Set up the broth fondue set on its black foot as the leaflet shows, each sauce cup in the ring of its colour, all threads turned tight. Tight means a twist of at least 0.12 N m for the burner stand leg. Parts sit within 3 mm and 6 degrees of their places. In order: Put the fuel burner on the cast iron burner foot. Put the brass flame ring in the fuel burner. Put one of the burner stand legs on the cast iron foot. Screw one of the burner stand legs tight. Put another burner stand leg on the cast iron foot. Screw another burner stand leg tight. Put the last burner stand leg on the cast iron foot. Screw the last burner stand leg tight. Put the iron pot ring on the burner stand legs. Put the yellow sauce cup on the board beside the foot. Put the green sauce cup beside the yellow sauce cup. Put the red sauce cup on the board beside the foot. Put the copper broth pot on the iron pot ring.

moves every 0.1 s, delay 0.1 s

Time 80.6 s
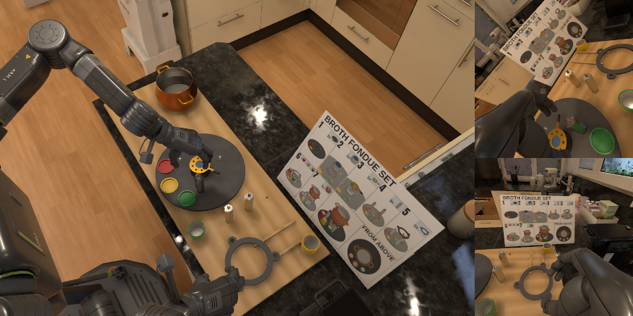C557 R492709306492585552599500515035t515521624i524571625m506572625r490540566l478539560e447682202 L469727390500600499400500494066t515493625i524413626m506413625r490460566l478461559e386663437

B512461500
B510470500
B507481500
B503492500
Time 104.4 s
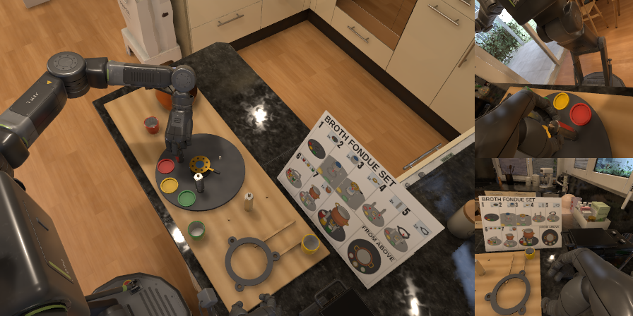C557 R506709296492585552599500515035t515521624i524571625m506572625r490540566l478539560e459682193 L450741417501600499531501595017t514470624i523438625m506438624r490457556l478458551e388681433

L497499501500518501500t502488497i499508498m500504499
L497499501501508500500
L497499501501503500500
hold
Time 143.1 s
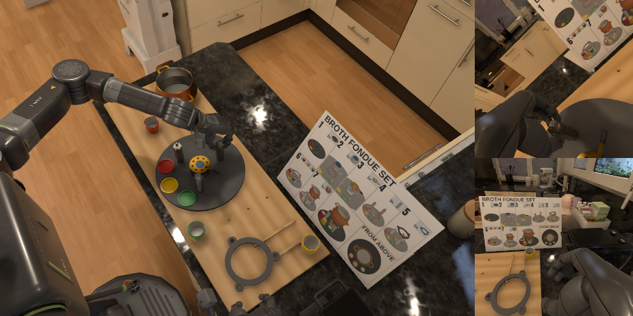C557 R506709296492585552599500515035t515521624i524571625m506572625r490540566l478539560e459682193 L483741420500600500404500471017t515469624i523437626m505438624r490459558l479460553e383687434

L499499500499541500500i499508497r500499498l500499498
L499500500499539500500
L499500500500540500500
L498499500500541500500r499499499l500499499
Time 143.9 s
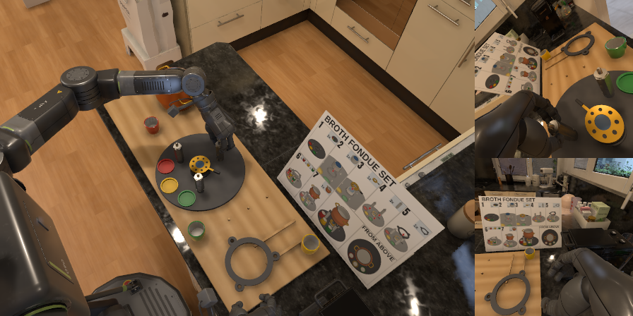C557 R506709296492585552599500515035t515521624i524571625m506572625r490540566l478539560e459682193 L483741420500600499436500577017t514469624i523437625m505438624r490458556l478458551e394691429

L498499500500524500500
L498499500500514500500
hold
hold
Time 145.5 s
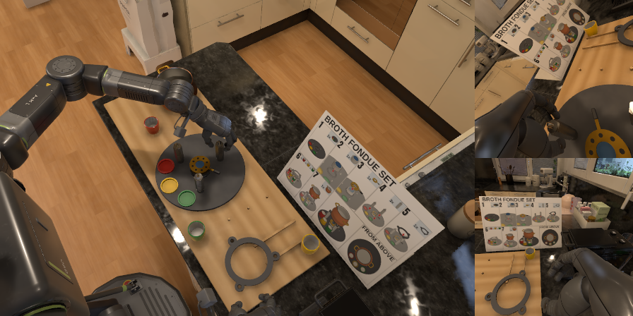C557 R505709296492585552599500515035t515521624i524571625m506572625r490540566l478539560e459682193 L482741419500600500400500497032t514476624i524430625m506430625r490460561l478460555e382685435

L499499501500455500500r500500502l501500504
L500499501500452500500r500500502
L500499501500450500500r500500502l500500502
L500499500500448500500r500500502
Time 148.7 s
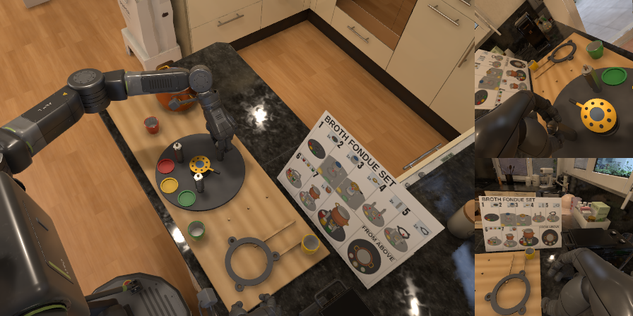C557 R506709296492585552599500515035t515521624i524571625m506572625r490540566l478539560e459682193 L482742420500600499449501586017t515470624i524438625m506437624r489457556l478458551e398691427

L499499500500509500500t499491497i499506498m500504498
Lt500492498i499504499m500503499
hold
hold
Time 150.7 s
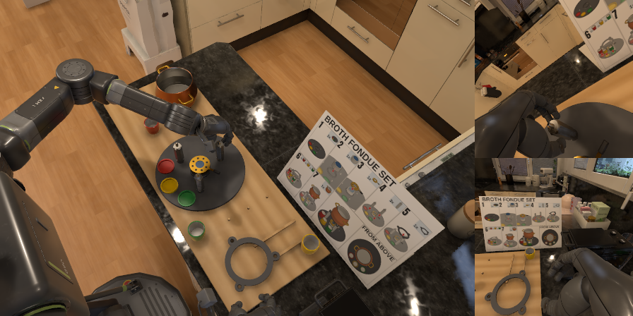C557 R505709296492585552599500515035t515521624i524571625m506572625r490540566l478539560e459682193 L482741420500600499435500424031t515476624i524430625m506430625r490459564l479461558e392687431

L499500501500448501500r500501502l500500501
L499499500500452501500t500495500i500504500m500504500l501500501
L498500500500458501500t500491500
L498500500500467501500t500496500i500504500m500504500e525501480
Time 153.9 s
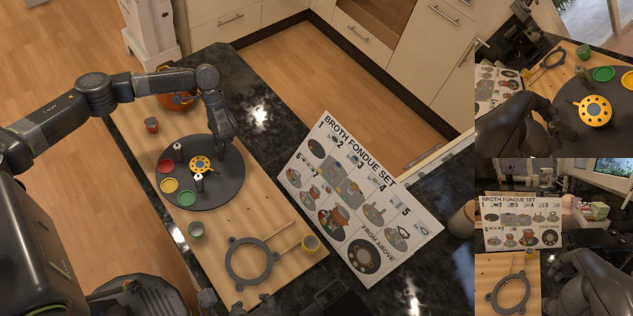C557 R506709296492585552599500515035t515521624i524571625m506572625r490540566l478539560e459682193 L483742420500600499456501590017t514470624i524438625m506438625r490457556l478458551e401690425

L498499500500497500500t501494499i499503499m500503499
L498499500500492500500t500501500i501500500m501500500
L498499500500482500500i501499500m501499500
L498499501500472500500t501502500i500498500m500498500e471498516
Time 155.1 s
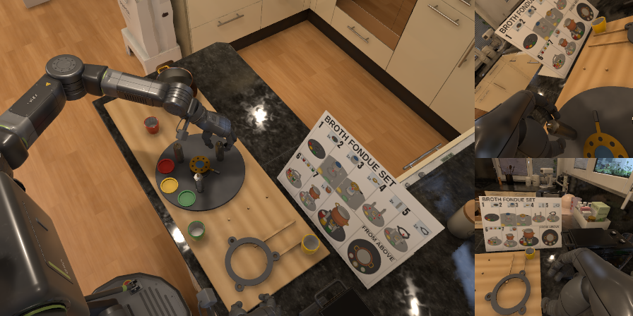C557 R505709296492585552599500515035t515521624i524571625m506572625r490540566l478539560e459682193 L482742420499600500401499488031t515477624i524430625m507430625r490459562l479461558e382685435

L500499501500455500500l500500502
L499500500500450500500r500500502
L500499501500448500500r500500502
L500499500500448500500e539503481
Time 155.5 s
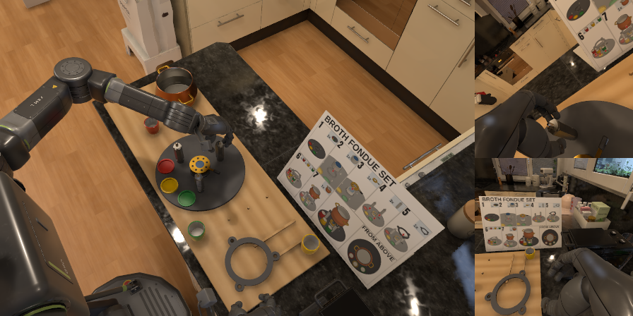C557 R505709296492585552599500515035t515521624i524571625m506572625r490540566l478539560e459682193 L482742420500600499429499429032t515477624i524430625m507430625r490460565l478461559e391686432

L500499500501447501500
L499499501501448501500t500497500i500502500m500502500
L498499501500453501500t500495500i500505500m500505500
L498500500500460501500t500495500e530504476
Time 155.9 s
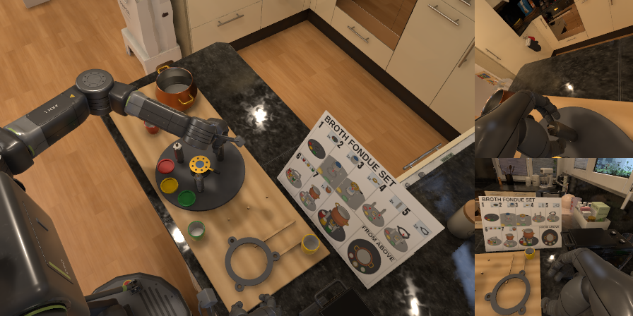C557 R506709295492585552599500515035t515521624i524571625m506572625r490540566l478539560e459682193 L483741420501600500492500400027t515474624i524432625m507432625r490460566l478461559e406688422

L498500500500472501500t500495500i500505500m500505500
L499499500500483500500t500496500i500505500m500505500
L498499501500496500500t501500500i500502500m500502500
L498499500500508500500t502489497i499504499m499504498r500500499l501500499
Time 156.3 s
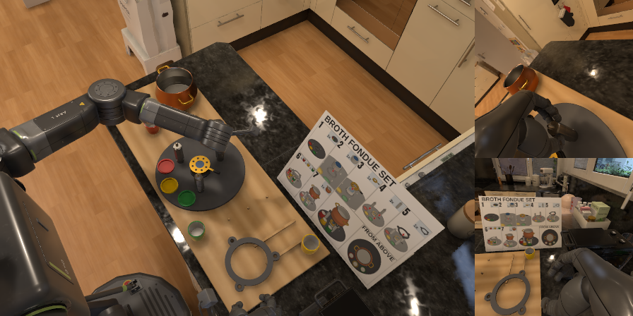C557 R506709296492585552599500515035t515521624i524571625m506572625r490540566l478539560e459682193 L483742420500600500519500402021t514472625i524436626m507436626r490460566l478461559e411689418

L498500500500521500500t503477492i498509496m499509495r500500497l501500497
L499500500500532500500t503471488i497513495m499512494
L498499501500542500500t502477491i498511496m500510496r500500497e469493524
L498499501500549500500t501474490i498512496m500511496r500500497l500500498
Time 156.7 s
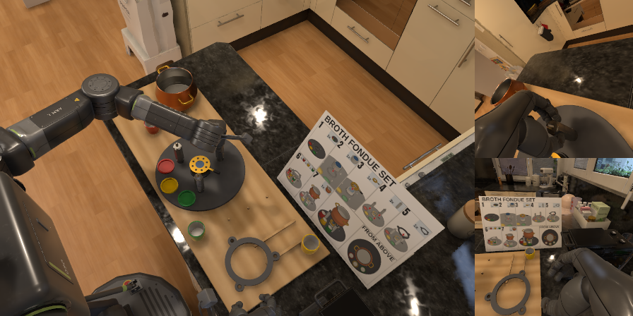C557 R506709295492585552599500515035t515521624i524571625m506572625r490540566l478539560e459682193 L483742419500600500479500402016t517469624i523437625m506437624r490460563l479461557e403688424

L498499502499552500500t501473489i498513495m500512495l500500498
L499499501499553499500t500473489r500500497l500500498e459495522
L499499501500553499500t500474489r500500497l501499498
L498499501500553499500t499474489i498512496m500511495l500499498
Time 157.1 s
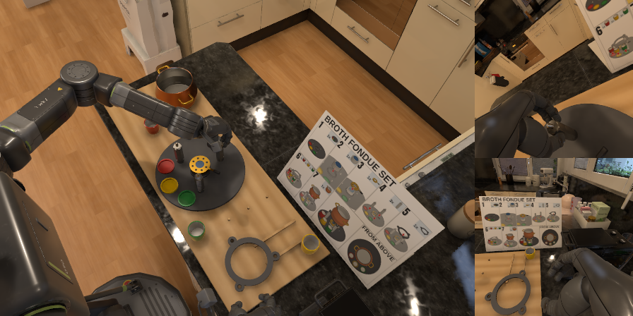C557 R505709296492585552599500515035t515521624i524571625m506572625r490540566l478539560e459682193 L482742419499600500419499442016t517468624i524437625m506438624r490460559l479460554e388686433

L499499501500548499500e478491509
L499499501499544499500t499475490r499499498l500499498
L499499501499541499500
L499499501499540499500t499476491
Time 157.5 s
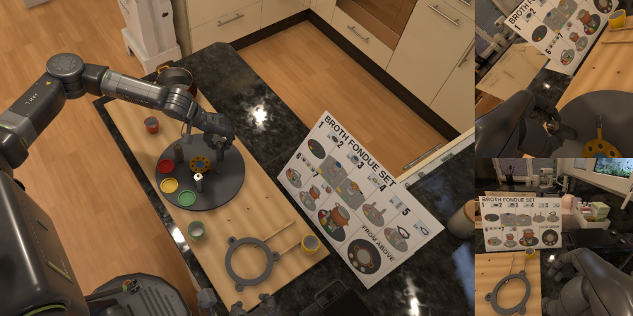C557 R506709296492585552599500515035t515521624i524571625m506572625r490540566l478539560e459682193 L482742420499600500400499501016t516468623i524437625m506437624r490459557l479459552e382684435

L499499501500540499500t499477491r500498499l500499499
L500498501500541499500t498478491i498512496m500511495
L500498500500544500500t497479492i498511496m500510496e524522487
L499499500500544500500t496477491i498512496m500510496
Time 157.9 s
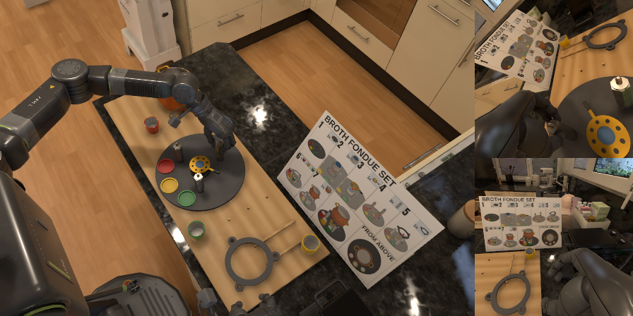C557 R505709296492585552599500515035t515521624i524571625m506572625r490540566l478539560e459682193 L482742420499600500417500556016t519468623i523437625m506438624r490458556l478458551e387690432

L499499500500542499500t495476490i498513496m500510496
L499498500500535499500t494476490
L499498499500525499500t492476490
L498498499500515500500t490476490
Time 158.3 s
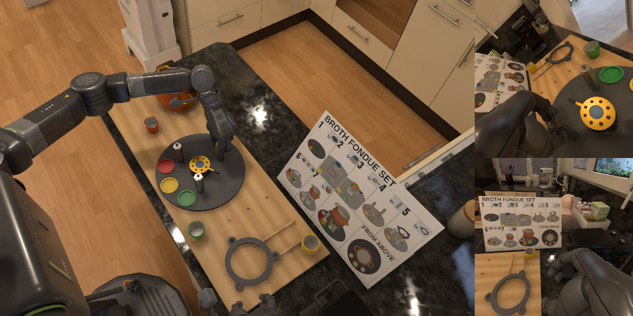C557 R506709296492585552599500515035t515521624i524571625m506572625r490540566l478539560e459682193 L483742420500600499452501588014t523467623i523437625m506439624r490457556l478458551e399692426

Lt487477490
L498499500t495488496i500507498m500505498
Lt499499500i500501500m500501500
Lt500501500i500499500m500499500
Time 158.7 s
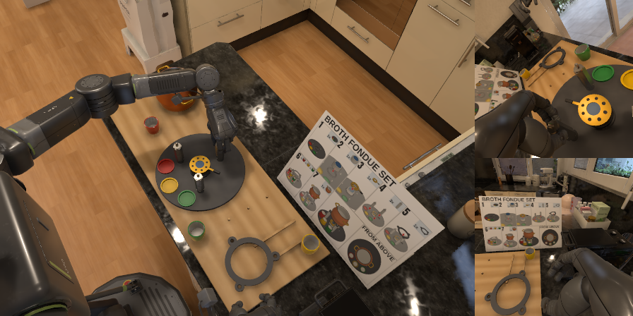C557 R506709296492585552599500515035t515521624i524571625m506572625r490540566l478539560e459682193 L483742420500600499456501590015t524468623i523437625m505439624r490457556l478458551e401692425

L498499500t499502500i499498500m500498500
L498499500t499502500i500498500m500497500
Lt499502500i500497500m500497500
Lt496508500i500494500m501492500r500502502l500501501
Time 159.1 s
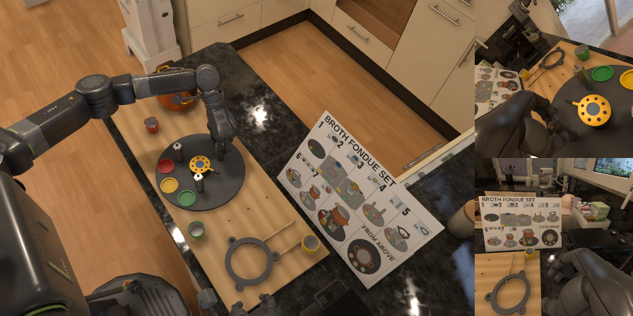C557 R506709296492585552599500515035t515521624i524571625m506572625r490540566l478539560e459682193 L483742420500600499457501590020t524470624i523434625m505436624r490457556l478458551e401692425

Lt493508501i500495500m501493501r500502506l501502505
Lt493506501i501496500r500500505l500501503
Lr500500503l501502505
Lt497501500m500499500r500500502l500501504
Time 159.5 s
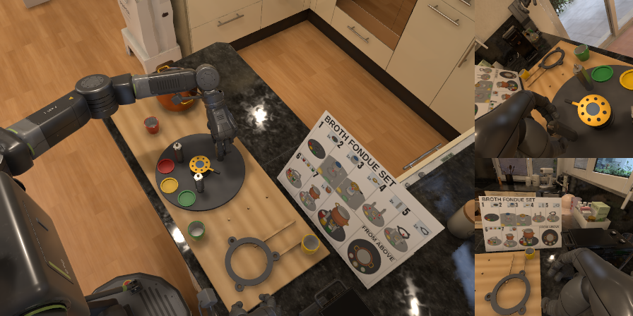C557 R506709296492585552599500515035t515521624i524571625m506572625r490540566l478539560e459682193 L483742420500600499457501590034t517478625i524429625m506429625r490459561l478460555e402692425

Lr500500502
Lt499500500r500500502
Lr500500502l501500501
Lr500500502l501500501
Lr500500502
hold
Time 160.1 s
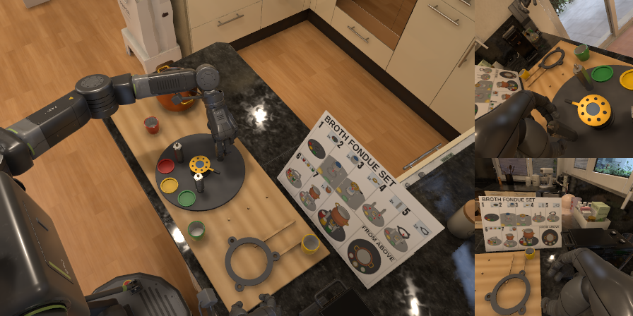C557 R506709296492585552599500515035t515521624i524571625m506572625r490540566l478539560e459682193 L483742420500600499457501590035t515478625i524429625m506428625r490459565l479461559e402692425

R499499501500499500500t500503500i500499500m500498500 L499498501r500501501
R501504505496490499500t500504499i499499500m500499500 L499490501
R503509510491480497500t501511498i499495499m500495499r500501498l500500498 L499479499t500497500i500502500m500502500
R505512513489474495500t500501500i499500500m500499500r500501500l501500500 L500469493t500495499
R505514514488473494500t500507499i500497500m500496499r500500499l501500499 L502464485t500498500i500501500m500501500
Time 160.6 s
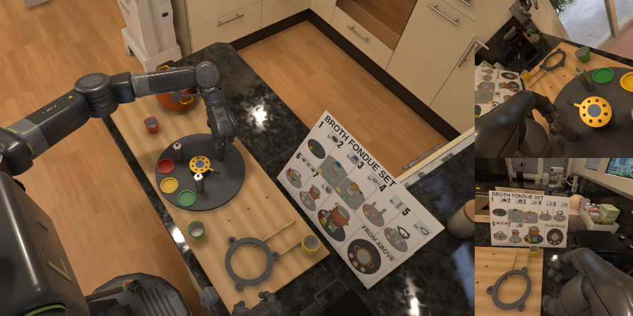C557 R506712298485589543595500533025t515528623i523569625m506568625r490540565l478539559e464679196 L483737419500600499457501590033t515477625i524430625m506429625r490460566l479461559e401689425

R505514513489472493500t499496501i501501501m500501501r500500501l500500501 L506475472501498499500t500495499i500502500m500502500e499488503
R504513513490472492500 L509491460501496499500t501489498i499505499m500505499r500500497l500500498
R504513513491472490500t500495501i500501500r500500501 L509505453501496499500t500501500i500501500m500501500r500500501l500500501
R503513513492472489500 L510509453500496498500i500499501r500500501l500500501
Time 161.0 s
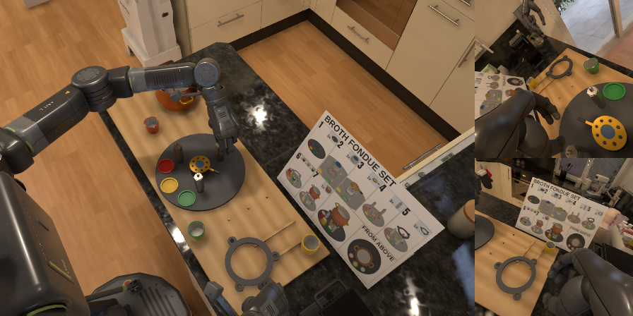C557 R509718302481596522574499567028t515526624i524569625m506569625r490541566l478539559e473675202 L486729407501600501454500589021t516469623i523433625m506433625r490460564l479461558e401687426

R503513512493472489500 L510511454500495498500i500497501m500497501
R502514512494472488500 L510511454500495498500e508506493
R502514512495472488500 L510510453500496498500m500499500e511503491
R502514511496472487500 L510511453500496498500
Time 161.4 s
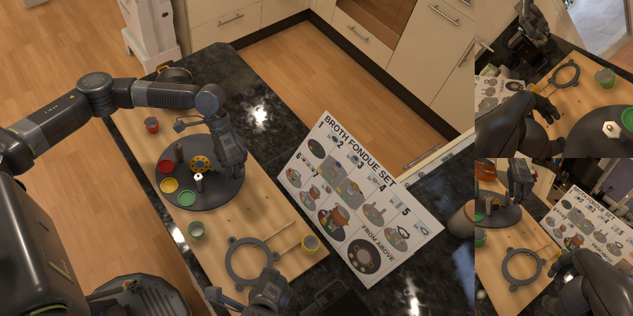C557 R511725307491599507542497591029t515525624i524569625m506569625r490540566l478539560e480672209 L491734387503600501448500586030t515475624i523431626m506431625r490460566l479461560e405689423

R501516510498474488500 L510511453501495498500
R500518508499477489500 L510511453501495498500
R500527507500486493500e508502510 L510512454500496498500
R499536508e510502513 L509516456500496498500
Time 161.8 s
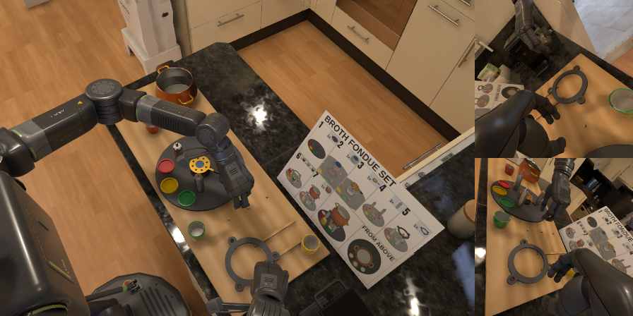C557 R512732311505600504508496600029t515525624i524569625m506569625r490540566l478539560e484672214 L496739368505600503443500582030t515475624i523431626m506430625r490460566l479461560e412692417

R495539516500499499500 L509520460
R492535524 L508522466e518508479
R492526523 L506519475
R493515517 L503513485
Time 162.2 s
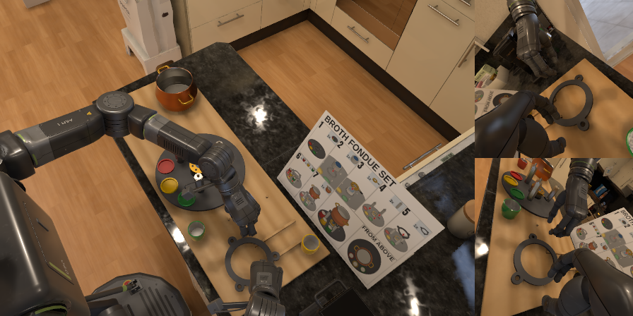C557 R511748318506600504506496600029t515525624i524569625m506569625r490540566l478539560e490674223 L500747352506600503441501580030t515475624i523431626m506430625r490460566l479461560e418695409

R495505509 L500506493
hold
R498499500
hold
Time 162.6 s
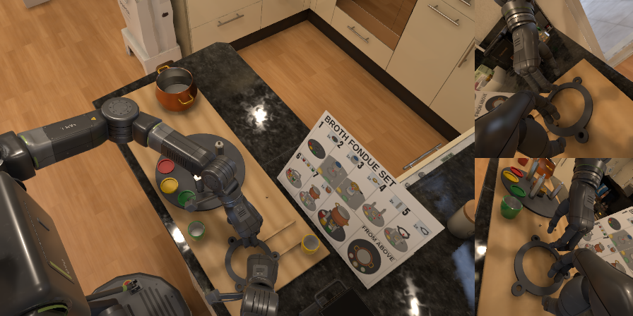C557 R510750321506600504506496600030t515525624i524569625m506569625r490540566l478539560e491674225 L501750349506600503440501580030t515475624i523431626m506430625r490460566l479461560e419696408

hold
R499506501 L499505500
R499512501 L499512500
R499516500 L499516500
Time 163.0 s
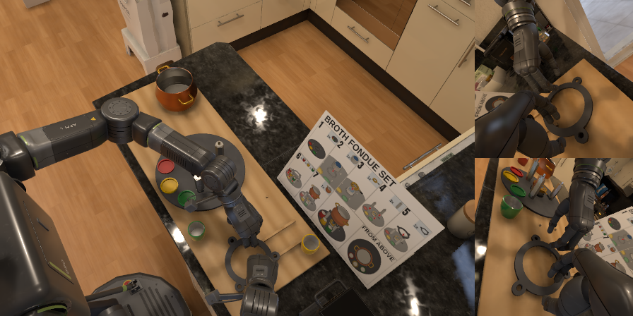C557 R510752321506600504506496600030t515525624i524569625m506569625r490540566l478539560e491675225 L501752349506600503441501580030t515475624i523431626m506430625r490460566l479461560e419698407

R499517500 L500516500
R499514501 L499513500
R499510501 L499510500
R499504500
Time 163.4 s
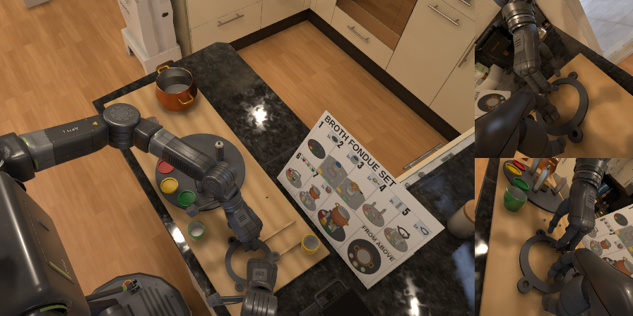C557 R510759321506600504506496600030t515525624i524569625m506569625r490540566l478539560e492677227 L502758349506600503441501580030t515475624i523431626m506430625r490460566l479461560e419701406

R498501500 L499501500
hold
Rt500506500i500495500m500494500 Lt500495500i500507499m500505500
Rt500512500i500490500m500488500 Lt500490500i500512499m500511500
